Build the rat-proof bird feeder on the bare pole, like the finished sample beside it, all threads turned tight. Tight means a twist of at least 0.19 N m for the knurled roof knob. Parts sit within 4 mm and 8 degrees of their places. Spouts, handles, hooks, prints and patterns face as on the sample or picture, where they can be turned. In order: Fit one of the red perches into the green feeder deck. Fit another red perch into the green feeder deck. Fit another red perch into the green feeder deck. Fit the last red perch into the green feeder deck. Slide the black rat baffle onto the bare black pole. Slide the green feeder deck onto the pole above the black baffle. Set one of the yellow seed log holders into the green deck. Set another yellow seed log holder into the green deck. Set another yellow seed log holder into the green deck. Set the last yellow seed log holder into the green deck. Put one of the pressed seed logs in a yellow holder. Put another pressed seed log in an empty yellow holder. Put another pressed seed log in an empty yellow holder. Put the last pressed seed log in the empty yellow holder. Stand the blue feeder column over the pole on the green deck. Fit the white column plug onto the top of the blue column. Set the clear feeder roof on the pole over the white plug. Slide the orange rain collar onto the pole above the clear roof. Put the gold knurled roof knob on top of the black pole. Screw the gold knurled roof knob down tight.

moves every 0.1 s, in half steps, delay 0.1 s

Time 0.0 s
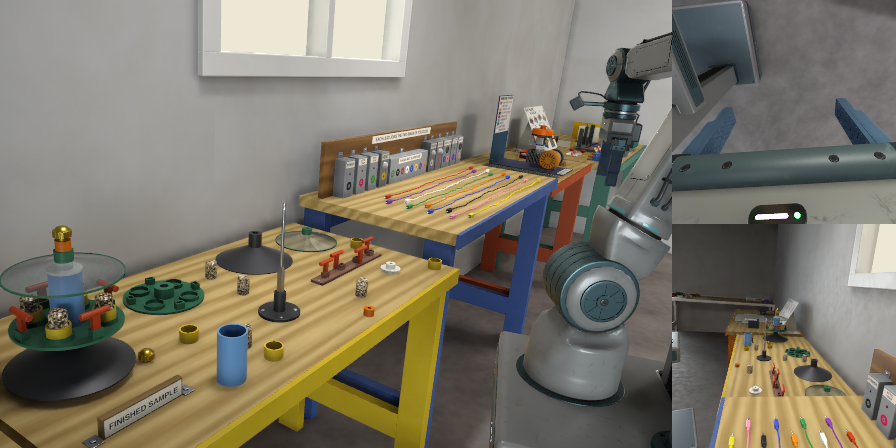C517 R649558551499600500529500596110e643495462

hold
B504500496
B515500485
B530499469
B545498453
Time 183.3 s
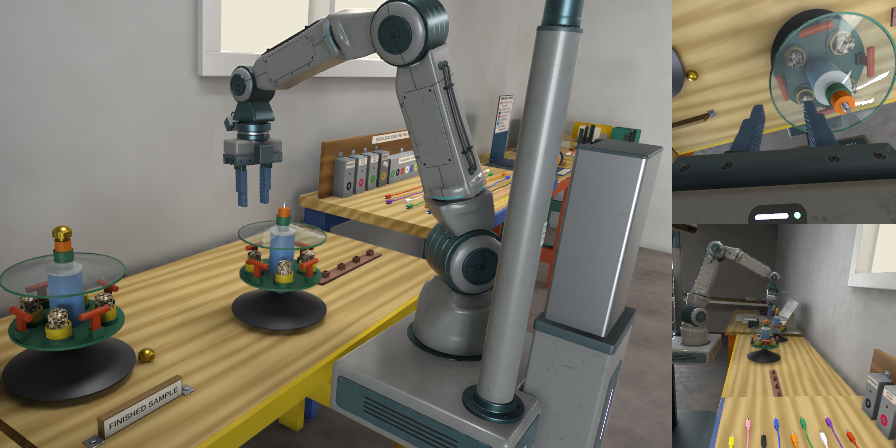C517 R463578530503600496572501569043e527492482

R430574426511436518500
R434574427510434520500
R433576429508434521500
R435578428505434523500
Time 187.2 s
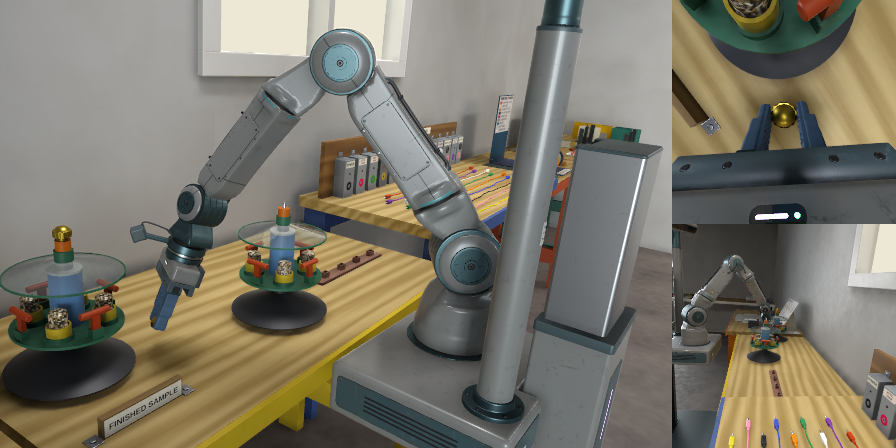C517 R427623487468593485455499589027e505504486

R553380537500480500500
R558384547501478498500
R562390554501476498500
R564404568500476500500
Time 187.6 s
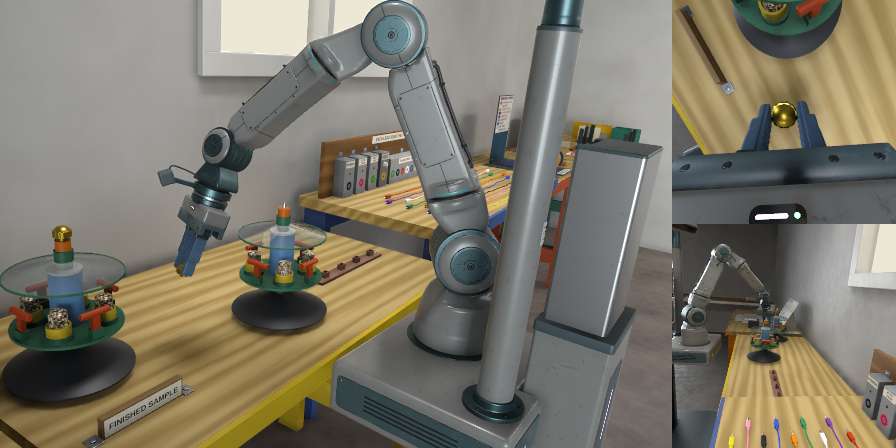C517 R438599494470593481444499583027e525493487

R568418582500476500500
R572440595500474500500
R575456603501474498500
R578466608501476498500
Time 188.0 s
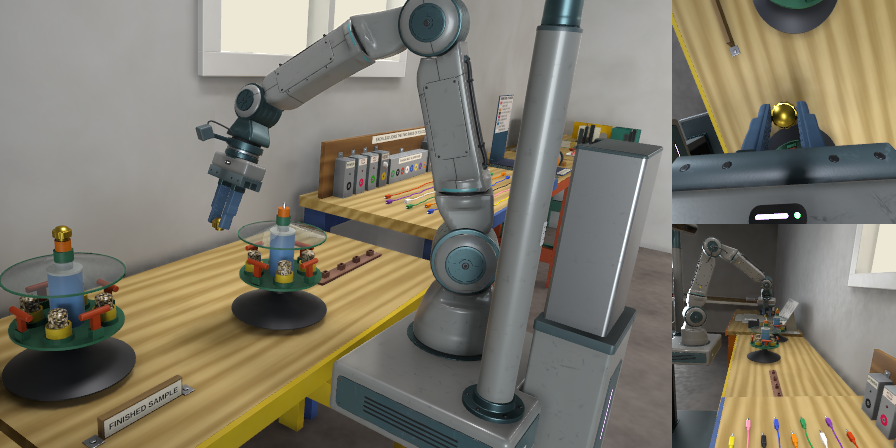C517 R451582510473593477431498573027e539489490

R579464604500480500500
R580462594500482500500
R576464582500484500500
R561480563501488498500
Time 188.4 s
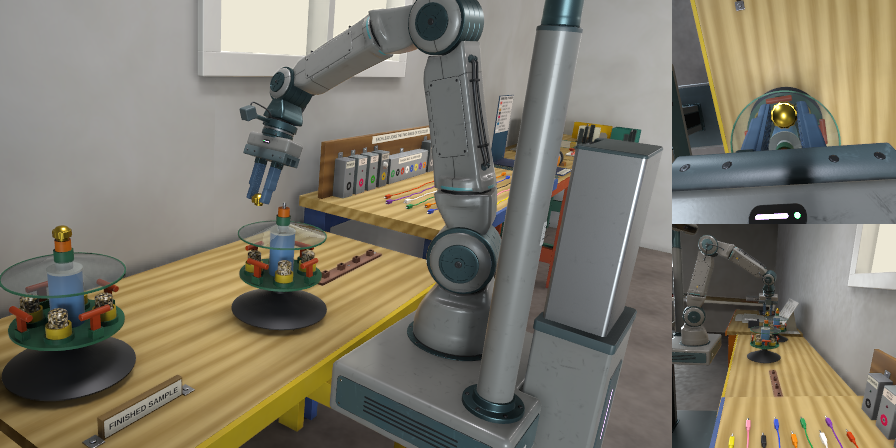C517 R467575530477594473421498562027e543488493

R546498547
R525516525501496498500
R511522510500498500500
R504518501
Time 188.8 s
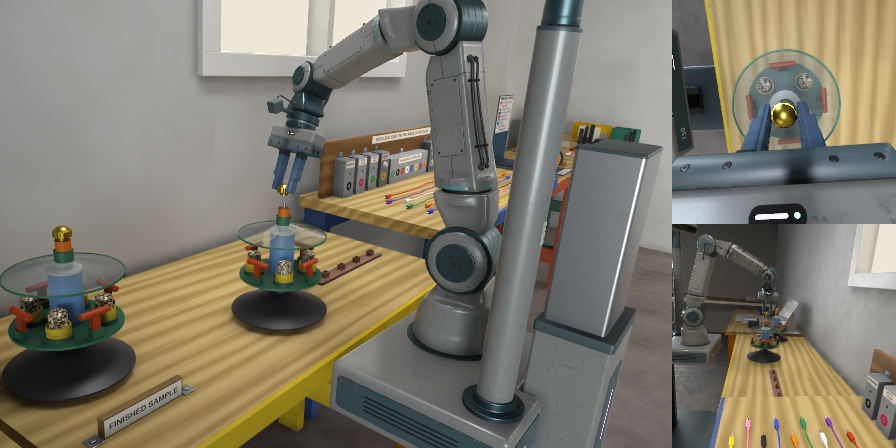C517 R477573540479594472418499557027e544488495

hold
hold
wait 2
R498502499
R497506501
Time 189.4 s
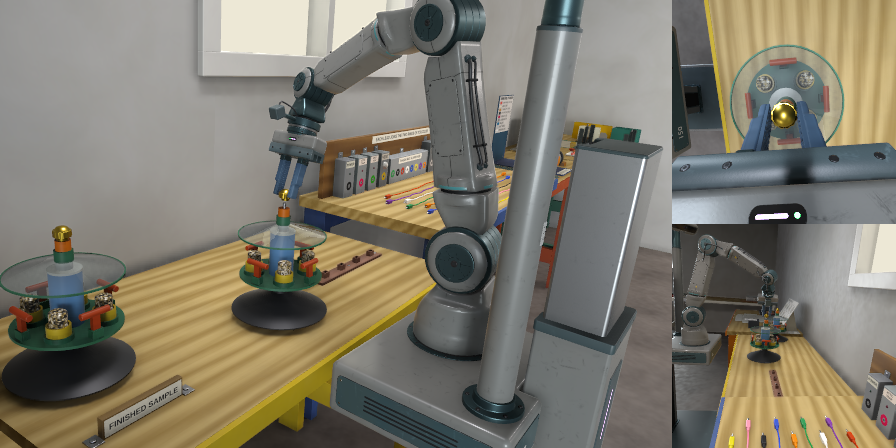C517 R478576541479594472418499557027e544488496

R497510501
R500510500
R500510500
R500514500
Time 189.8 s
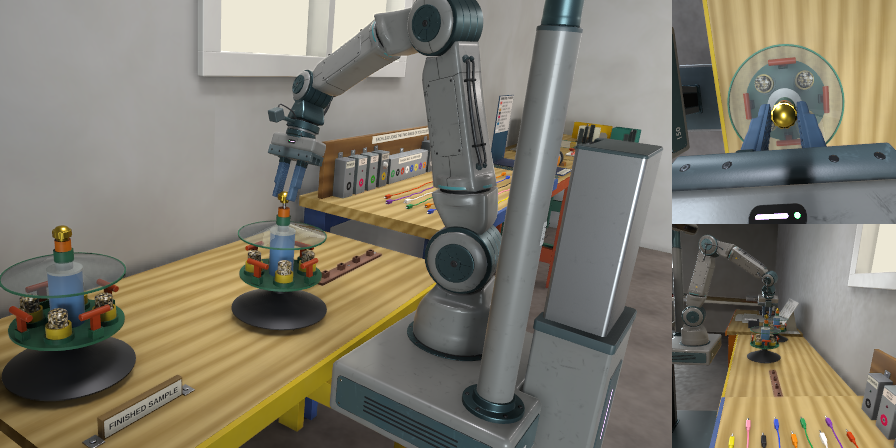C517 R477577541479594472418499557027e543489496

R499514502
hold
hold
R499500502500500500500
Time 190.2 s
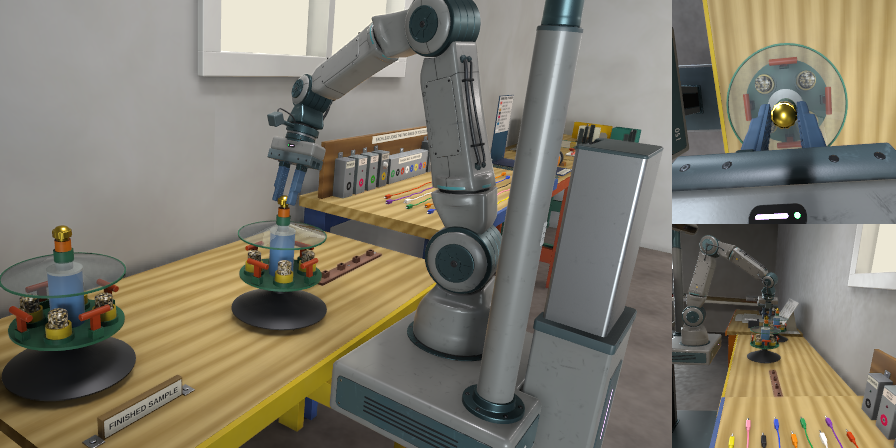C517 R477579540480594472417499556027e542489497

hold
hold
hold
hold
hold
R499500502502500501513
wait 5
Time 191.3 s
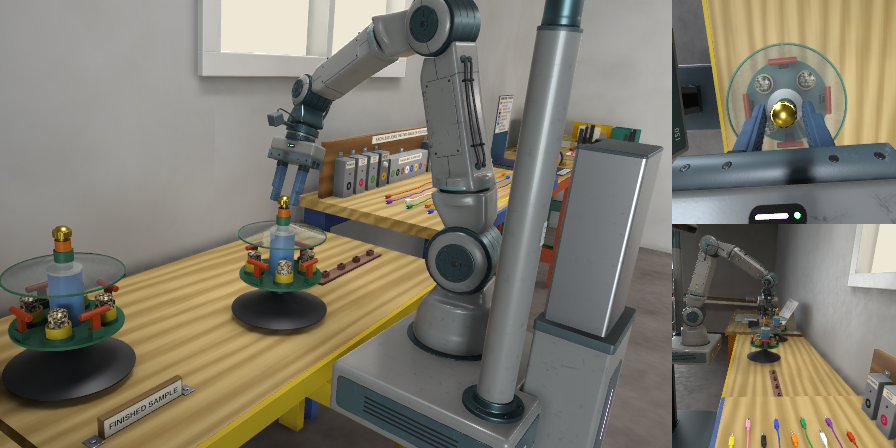C517 R477579540480594472418499557039e542489497

R502500501508500496500
R502502501521500486500
R501504503535500476500
R501504503543500472500
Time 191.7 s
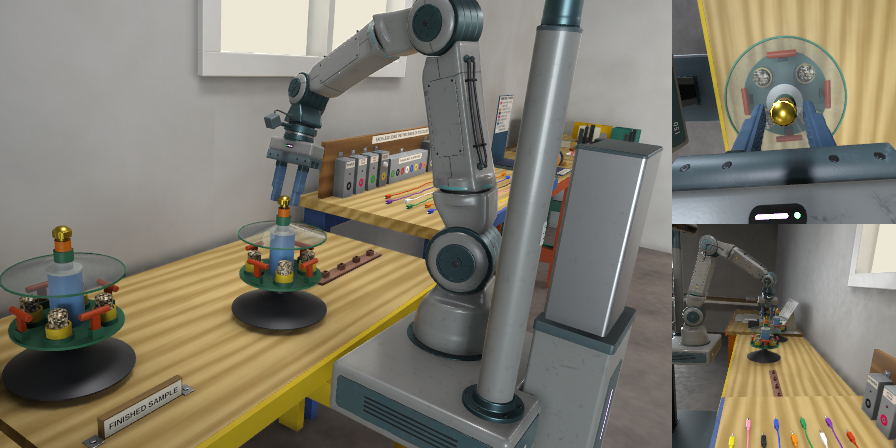C517 R478580541485597481418499557040e543489496

R501502504539480477500
R501498503525438489500
R501498503508402496500
R501500503500386500500
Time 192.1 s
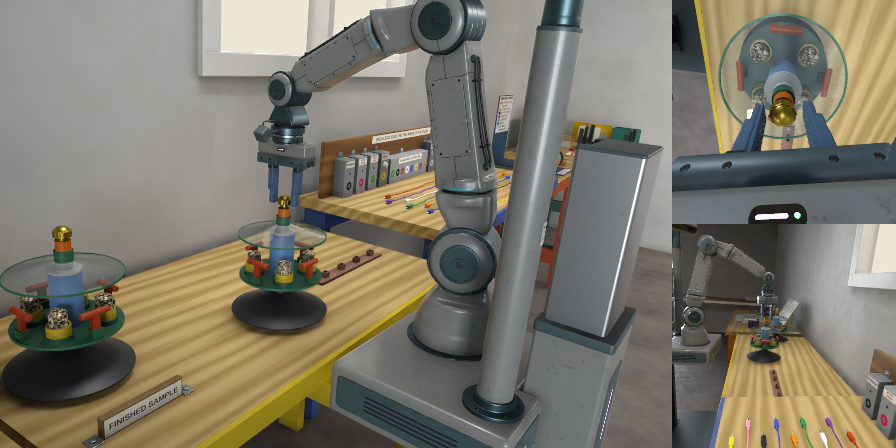C517 R478580541499600502406498533040e543488492

R500502500500384500500
R499500497500382500500
R500500500500402500500
R499500502500446500500
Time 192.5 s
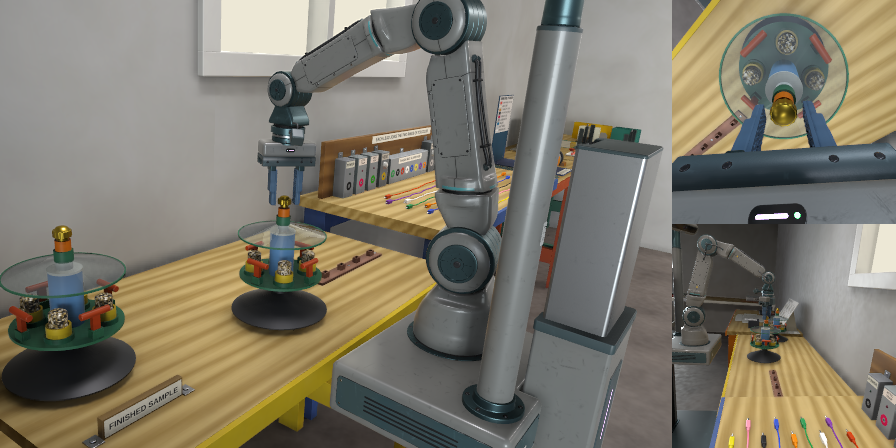C517 R478580541498600501411499455040e544488493

hold
R501500498500498500500
hold
hold
